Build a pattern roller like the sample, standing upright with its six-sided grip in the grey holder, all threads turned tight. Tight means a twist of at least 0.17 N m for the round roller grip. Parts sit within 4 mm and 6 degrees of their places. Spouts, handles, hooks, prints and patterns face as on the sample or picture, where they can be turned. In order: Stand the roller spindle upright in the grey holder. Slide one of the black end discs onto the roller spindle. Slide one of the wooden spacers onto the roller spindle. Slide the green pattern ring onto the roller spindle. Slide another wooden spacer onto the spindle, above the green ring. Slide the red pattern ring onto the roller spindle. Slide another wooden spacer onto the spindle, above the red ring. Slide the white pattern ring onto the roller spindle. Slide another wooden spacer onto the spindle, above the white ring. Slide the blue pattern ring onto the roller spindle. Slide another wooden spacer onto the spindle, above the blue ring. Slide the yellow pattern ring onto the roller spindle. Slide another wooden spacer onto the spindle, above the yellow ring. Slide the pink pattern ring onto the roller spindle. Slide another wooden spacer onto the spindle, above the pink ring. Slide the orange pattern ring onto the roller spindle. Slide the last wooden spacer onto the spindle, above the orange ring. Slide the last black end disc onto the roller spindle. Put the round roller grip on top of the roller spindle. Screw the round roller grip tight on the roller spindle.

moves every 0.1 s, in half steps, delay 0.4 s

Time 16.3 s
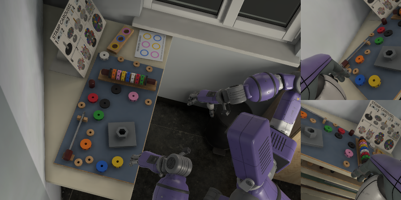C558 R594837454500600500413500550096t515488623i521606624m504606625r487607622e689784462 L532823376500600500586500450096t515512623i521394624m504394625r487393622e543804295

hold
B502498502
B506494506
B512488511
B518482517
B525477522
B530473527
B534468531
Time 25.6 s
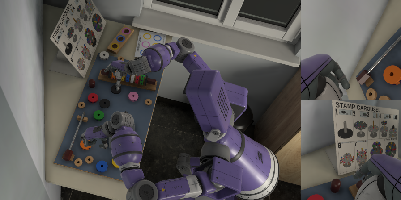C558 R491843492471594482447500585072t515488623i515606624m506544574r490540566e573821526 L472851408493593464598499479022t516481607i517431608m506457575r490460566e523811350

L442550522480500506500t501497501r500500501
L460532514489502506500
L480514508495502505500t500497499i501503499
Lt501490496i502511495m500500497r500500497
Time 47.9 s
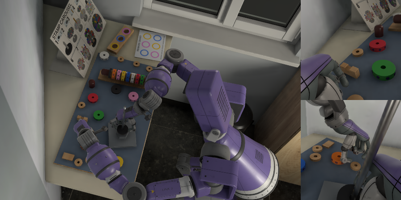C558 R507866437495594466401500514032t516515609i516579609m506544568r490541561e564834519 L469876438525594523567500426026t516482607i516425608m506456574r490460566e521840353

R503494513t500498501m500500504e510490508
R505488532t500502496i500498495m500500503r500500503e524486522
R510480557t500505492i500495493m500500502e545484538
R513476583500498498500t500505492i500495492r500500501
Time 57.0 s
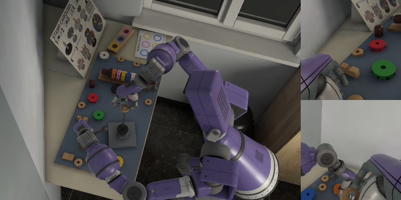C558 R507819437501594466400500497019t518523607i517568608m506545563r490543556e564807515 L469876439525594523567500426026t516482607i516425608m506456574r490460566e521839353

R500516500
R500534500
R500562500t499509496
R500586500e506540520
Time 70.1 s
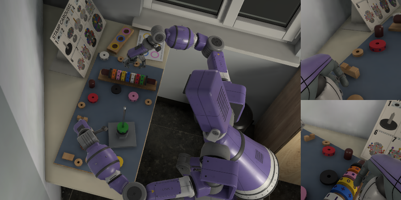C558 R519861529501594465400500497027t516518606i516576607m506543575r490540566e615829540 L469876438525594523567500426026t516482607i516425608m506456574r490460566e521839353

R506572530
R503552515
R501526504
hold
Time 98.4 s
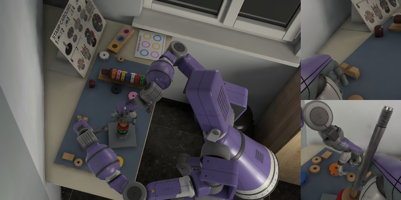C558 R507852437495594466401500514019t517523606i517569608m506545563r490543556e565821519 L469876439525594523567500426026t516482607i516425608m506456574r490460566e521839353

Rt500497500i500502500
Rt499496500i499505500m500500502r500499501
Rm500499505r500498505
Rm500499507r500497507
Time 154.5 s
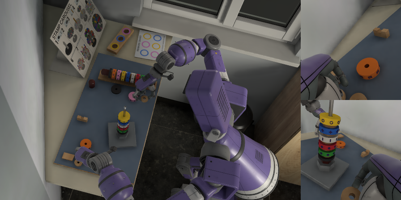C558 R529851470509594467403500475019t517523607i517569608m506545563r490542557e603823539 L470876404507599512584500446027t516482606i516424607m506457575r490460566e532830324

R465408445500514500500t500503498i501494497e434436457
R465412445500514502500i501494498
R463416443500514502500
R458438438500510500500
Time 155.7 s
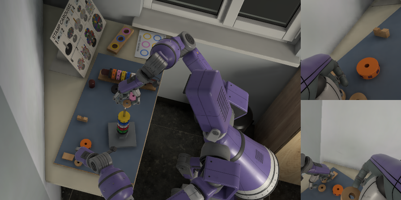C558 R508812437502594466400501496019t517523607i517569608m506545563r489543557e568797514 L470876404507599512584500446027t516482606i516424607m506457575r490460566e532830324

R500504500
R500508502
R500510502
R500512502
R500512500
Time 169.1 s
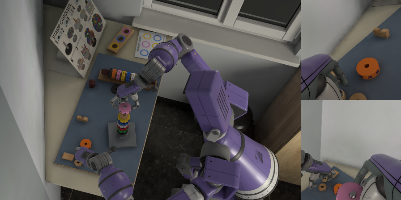C558 R507818437501594466400500496031t515515610i516578610m506545562r490543556e567803515 L470876404507599512584500446027t516482606i516424607m506457575r490460566e532830324

R500552500
R500560500
R500550500e502518509
R500530500t501506499i501494499
R500512500t500502500i500498500
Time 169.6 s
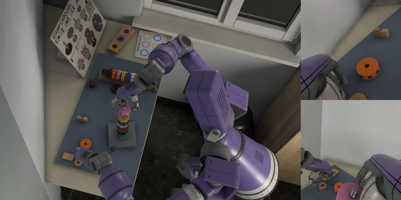C558 R507824437501594466400500497031t515515610i516578610m506545562r490543556e567806517 L470876404507599512584500446027t516482606i516424607m506457575r490460566e532830324

Rt500500501i500500501
Rt499499502i500501502
R500500500t499499503i500502504
R500500500t499499503i500502504
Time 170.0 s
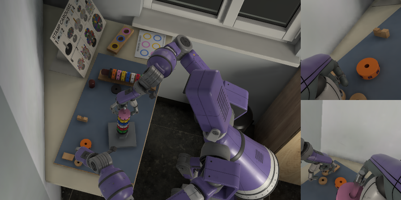C558 R507831437501594466400500496032t516515610i516579610m506545562r490543556e567808518 L470876404507599512584500446027t516482606i516424607m506457575r490460566e532830324

Rt500500503i500501503
R500500502t501499502m500500501
R499498514t501498501i500501500m500499505r500498505 L501500496
R499498533t500499499i500501499m500498507r500497506 L500500492
R498498559502498500500m500498508r500498508 L500500492
R498502577504496499500t500499499m500500506
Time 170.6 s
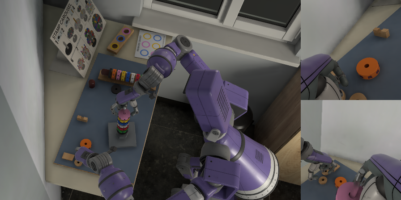C558 R507831437501594466400500496035t515513614i515582616m506545563r490543556e567809518 L470876404507599512584500446027t516482606i516424607m506457575r490460566e532830324

R492522584506496499500m500501504r500500504
R489548581508494500500t500499500m500501503e541530535
R487564581508494502500
R487568581508492502500
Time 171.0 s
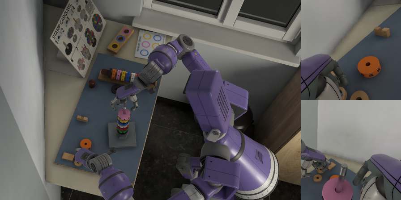C558 R507831448501594467400500495036t515512613i515582615m506543571r490540564e572811523 L470876402507599512584500446027t516482606i516424607m506457575r490460566e533830323

R487570581508492502500
R487570581510494500500
R487570581510494500500
R487568581510494502500
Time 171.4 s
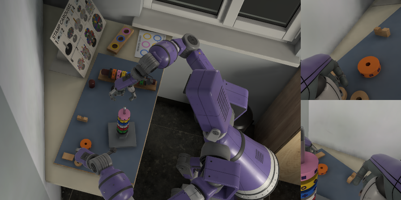C558 R504842465502596472400499491037t515511613i515583615m506543574r490540566e581818530 L470876402507599512584500446027t516482606i516424607m506457575r490460566e533830323

R487570581508492502500
R487568581508492502500e521518509
R487566581510494500500
R488562577510494502500
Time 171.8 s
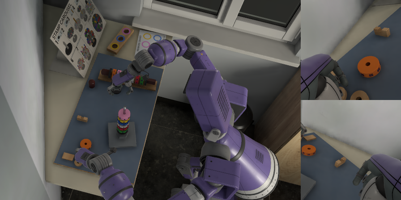C558 R501856482503598478401500486037t515511613i515583615m506544574r490540566e587825534 L470876402507599512584500446027t516482606i516424607m506457575r490460566e533830323

R491548560506496501500
R494530540504498501500
R496514518
R499504504
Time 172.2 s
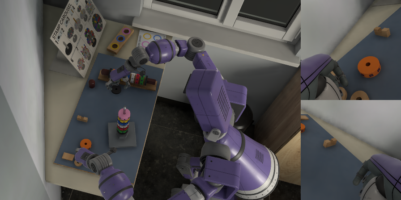C558 R498870498503599484402500480037t515511613i515583615m506544574r490540566e591830535 L470876402507599512584500446027t516482606i516424607m506457575r490460566e533830323

hold
hold
L503506505
L505514507
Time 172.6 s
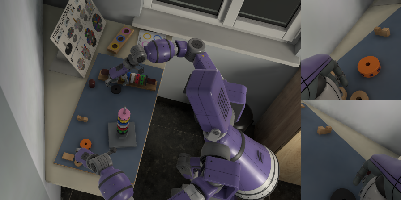C558 R498874503503599486402500480037t515511613i515583615m506544574r490540566e591831536 L470876402507599512584500446027t516482606i516424607m506457575r490460566e533830323

L507522508
L505526507
L503524505
L502520502t500498500i500502500
L500512500t500496500i500505500
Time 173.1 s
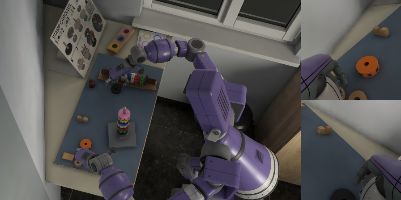C558 R498874503503599486402500480037t515511613i515583615m506544574r490540566e591831536 L471878403507599512584500446027t516482606i516424607m506457575r490460566e533831324

L500506500t501496500
Lt501496500i501505500
Li500505500
Lt500501500i500500501
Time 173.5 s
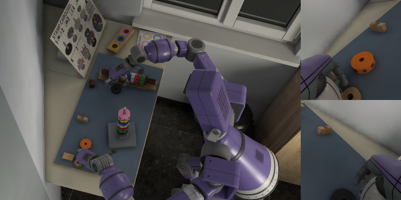C558 R498874503503599486402500480037t515511613i515583615m506544574r490540566e591831536 L471882404507599512584500446025t516481606i516425607m506457575r490460566e532832324

Lt499500499i500502499m500500499r500500499
Lt500495498i501506497m500500497r500500497
Lt500492498i501508496
Lm500500497r500500497
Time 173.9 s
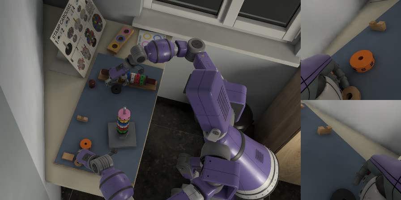C558 R498874503503599486402500480037t515511613i515583615m506544574r490540566e591831536 L471883404507599512584500446019t517478607i517430608m506457575r490460566e532833324

Lt501491498i502509498m500500497r500500497
L500498500i501509498m500500497r500500497
L502482500m500500497r500500497
L503462503m500500497r500500497
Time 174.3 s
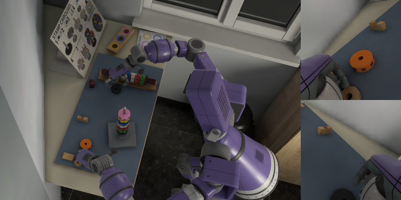C558 R498874503503599486402500480037t515511613i515583615m506544574r490540566e591831536 L471883404507599512584500446018t517477606i517431606m506457572r490460564e532833324

L514434513
L527410526500498500500i502510496m500500497r500499497
L538400535500496500500e494456509
L543396540500496500500m500500497e493446515
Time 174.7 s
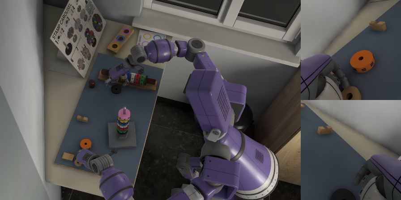C558 R498874503503599486402500480037t515511613i515583615m506544574r490540566e591831536 L472880404507599512584501446018t517477607i517431608m506456568r490460560e532831324

L543400540500496498500m500499498r500499499
L542398542500496498500
L543400540
L545396540500496500500
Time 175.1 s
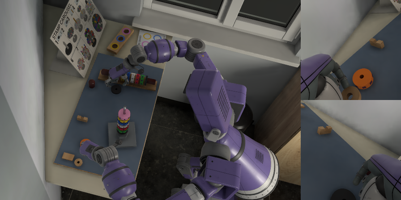C558 R498874503503599486402500480037t515511613i515583615m506544574r490540566e591832536 L477863409507599512585501447018t517477607i517431608m506456565r490459557e531823326

L543398540r499499500e496438538
L543400540500496500500
L545398540500496500500
L548402543500496500500
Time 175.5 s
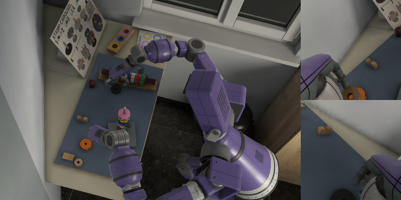C558 R498874503503599486402500480037t515511613i515583615m506544574r490540566e591831536 L486842418507599512586500449018t517477607i517431608m506456563r490458556e529813332

L553424550
L558446555500498500500e496464558
L551478548e492486547
L538498535
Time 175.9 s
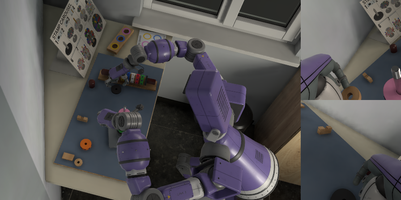C558 R498874503503599486402500480037t515511613i515583615m506544574r490540566e591832536 L495821426506599513588501452018t517477607i517431608m506456563r489457556e529801341

L519506518
hold
L500500500
L500500500
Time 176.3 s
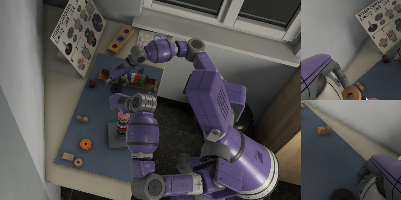C558 R498874503503599486402500480037t515511613i515583615m506544574r490540566e591832536 L506812436506599512588501453018t517477607i517431608m506456563r489457556e528796350

hold
L498504500496500501500
L498508500491500502500
L498510502
L500512502
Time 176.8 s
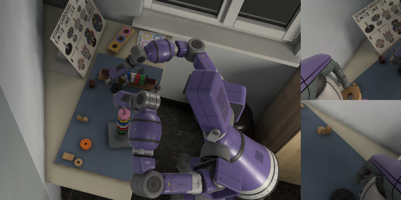C558 R498874503503599486402500480037t515511613i515583615m506544574r490540566e591832536 L507812437506599512588500453018t517477607i517431608m506456563r489457556e528796350

L500512500
L500512498
L500512500
L500512500
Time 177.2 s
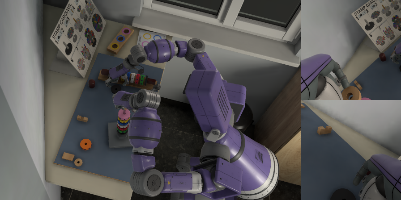C558 R498874503503599486402500480037t515511613i515583615m506544574r490540566e591832536 L507814438505599509588500453018t517477607i517431608m506456563r489457556e528796352

L500512500
L500512500
L500512500
L500510500
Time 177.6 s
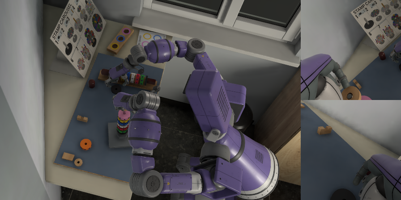C558 R498874503503599486402500480037t515511613i515583615m506544574r490540566e591832536 L507817437505599509588500453018t517477607i517431608m506456563r489457556e527797351

L500506500
hold
hold
L500510500
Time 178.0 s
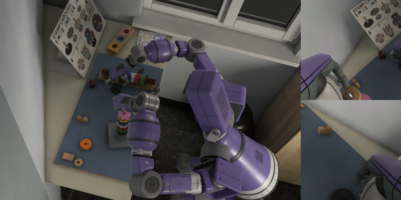C558 R498874503503599486402500480037t515511613i515583615m506544574r490540566e591832536 L507819437505599509588500453018t517477607i517431608m506456563r489457556e527798351

L500522500502500498500
L500536498504500499500
L498542498507500497500
L500534500
L500522500t501493498i501507498
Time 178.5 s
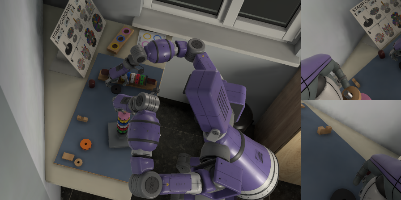C558 R498874503503599486402500480037t515511613i515583615m506544574r490540566e591832536 L507821437505599509588500453018t517477607i517431608m506456563r489457556e527800350

Lt500498499i500503499
Lt500501500i500499500
L500498500t499502500i500499500
Lt499503500i500498500
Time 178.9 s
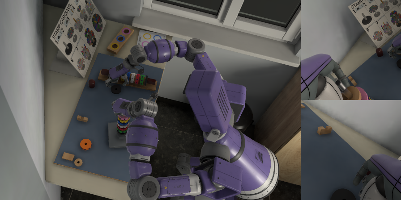C558 R498874503503599486402500480037t515511613i515583615m506544574r490540566e591832536 L507828437507599512588500453018t517477607i517431608m506456563r489457556e526804348

Li500498500
Lt499505500i499495500m500500502r500501501
Lt499503500m500501506r500501505
Lt500502500m500502507r501503506
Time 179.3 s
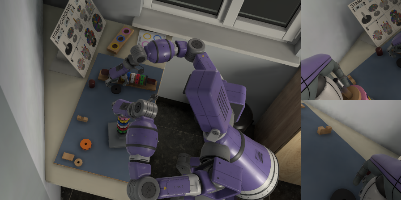C558 R498874503503599486402500480037t515511613i515583615m506544574r490540566e591832536 L507828437507599512588500453021t517478607i517430608m506456563r489457556e526804347

L498500498m500501507r501502507
L491500486m500500505r501501505e505496485
L484498470t500502500i500498499
L472498451502500500500t499507507i499492507m500499502r500500502
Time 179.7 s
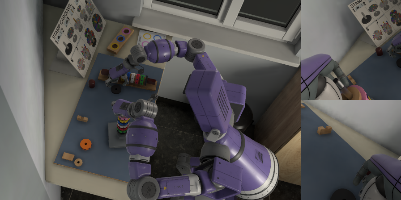C558 R498874503503599486402500480037t515511613i515583615m506544574r490540566e591832536 L507828437507599512588500453027t516483607i516425608m506456567r489458559e526804347

L462504441504502499500i499492508
L453528453505502497500
L449556473507504495500t500502503
L443580488508504493500t500501501
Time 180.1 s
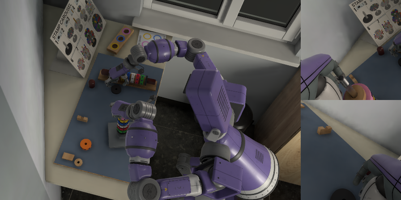C558 R498874503503599486402500480037t515511613i515583615m506544574r490540566e591831536 L505828433506599512588500453028t516484607i516423608m506457573r490460565e527805342

L439590491509504494500e498556481
L435598490509504496500e499552485
L435596490509504496500
L437592490509504496500
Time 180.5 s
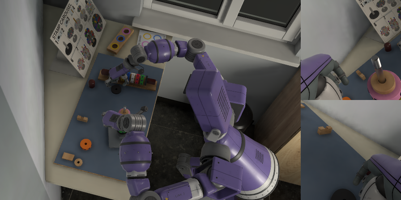C558 R498874503503599486402500480037t515511613i515583615m506544574r490540566e591831536 L495835425509598516587500451039t516490615i515416616m506456574r490460566e528814335

L437592490509504496500
L432588492509504496500
L430580491509504496500
R500500500500498500500 L444556492507502497500
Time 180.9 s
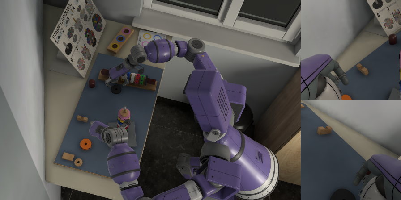C558 R498874503503599486402500480037t515511613i515583615m506544574r490540566e591831536 L482854423514597522586500448039t516490615i515416616m506456574r490460566e527825333

L462534494504500499500
L480514498
L494504501
L498500500500500500500
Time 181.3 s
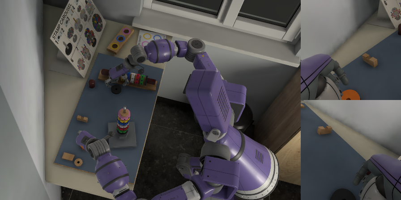C558 R498874503503599486402500480037t515511613i515583615m506544574r490540566e591831536 L469871422518594527584500446039t515490614i515416616m506456574r490460566e526835336

L500500500
hold
L502502500
L505512505
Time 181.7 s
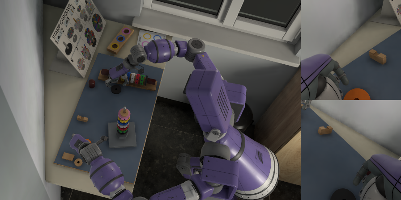C558 R498874503503599486402500479037t515511613i515583615m506544574r490540566e591831536 L465874421518594529584500446039t515490614i515416616m506456574r490460566e525836337

L506522509
L506528509
L503524505t500497496i500503496e500504500
L502520500t500495493i500505493
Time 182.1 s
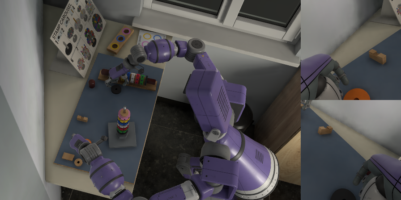C558 R498874503503599486402500479037t515511613i515583615m506544574r490540566e591831536 L465875421518594529584500446039t515490614i515416616m506456574r490460566e525837337

L500514500t501495493i501505492
Lt501496496i501504496
Lt500499502i500501501
Lt499497503i500505502m500500498r500500498
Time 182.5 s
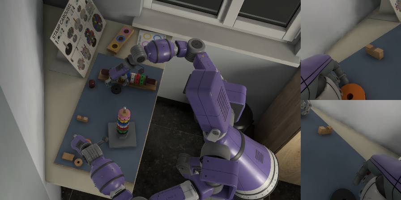C558 R498874503503599486402500479037t515511613i515583615m506544574r490540566e591831536 L466880423518594529584500446034t516487611i515419612m506456574r490460566e525838338

Lt499493501i501508500m500500497r500500497
Lt500492500i501509499m500500497
Lt500492499i501508498m500500497r500500497
Lm500500497r500500497
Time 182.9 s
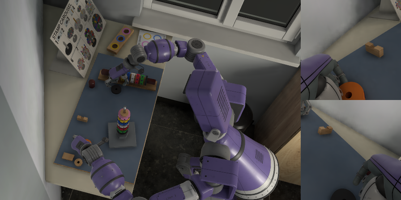C558 R498874503503599486402500479037t515511613i515583615m506544574r490540566e591831536 L466881423518594529584500446032t516485610i515421610m506456573r490460565e525838338

Lm500500497
L500500500m500500497r500500497
L500488500
L502470500m500500497r500499497
L511442504
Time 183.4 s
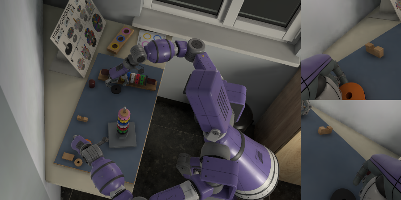C558 R498874503503599486402500479037t515511613i515583615m506544574r490540566e591831536 L466881423518594529584500446031t516485610i516422610m506456569r490460561e525838338

L521418509500498500500m500500497
L530406511500496500500m500499498r500499499e499452494
L538400514500494500500
L540402515500494500500
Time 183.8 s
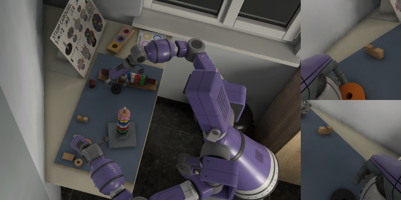C558 R498874503503599486402500479037t515511613i515583615m506544574r490540566e591831536 L467877423519594529584500446031t515485610i516422610m506456566r490459558e525836337

L540402515500494500500m500500499r499499499
L540404515500496500500
L542404515500496500500e503446507
L540404515500496500500
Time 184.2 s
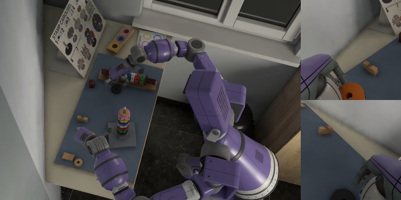C558 R498874503503599486402500479037t515511613i515583615m506544574r490540566e591831536 L473858425517594529586500449031t515485610i516422610m506455563r490458557e525827336

L540402515500494500500
L540400515500494498500
L542402515500494498500
L550410517500496500500e508446520
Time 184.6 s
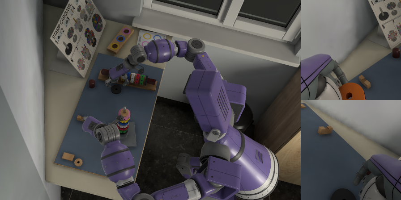C558 R498874503503599486402500479037t515511613i515583615m506544574r490540566e591832536 L481838428516594530588501452031t515485610i516422610m506455562r489457556e526817337

L559426521500496500500e510448519
L568456525e509460514
L574484528
L561502521
